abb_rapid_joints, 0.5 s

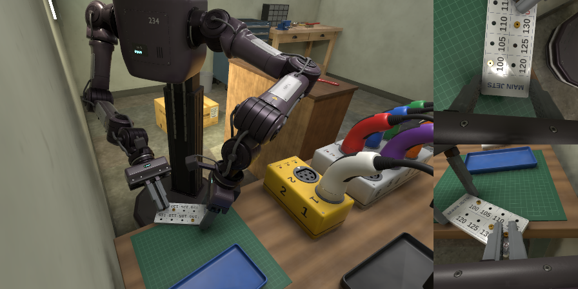R joints 24 0 -57 82 -11 -32 23, 503 250 23, 51 72 -47, 82 -57 0, 7. L joints 41 69 -45 90 -77 1 32, 477 358 15, 11 -33 -94, -94 -33 0, 63. Torso joints 699. Camera 844 502 484, -79 -26 -55, -34 94 4
T_ROB_R: MoveAbsJ [24.2,-0.2,-57.2,82.5,-10.7,-32.0,23.3], vmax, fine, tool0;
T_ROB_R: g_MoveTo 6.6;
T_ROB_L: MoveAbsJ [41.2,69.0,-44.6,90.2,-77.3,1.2,32.1], vmax, fine, tool0;
T_ROB_L: g_MoveTo 63.5;
Set_torso [699.4];

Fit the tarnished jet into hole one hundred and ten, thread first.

T_ROB_R: MoveAbsJ [25.4,-1.8,-56.6,82.4,-11.6,-33.9,23.8], vmax, fine, tool0;
T_ROB_R: g_MoveTo 0.0;
T_ROB_L: MoveAbsJ [41.1,69.1,-44.6,90.2,-77.2,1.3,32.0], vmax, fine, tool0;
T_ROB_L: g_MoveTo 53.6;
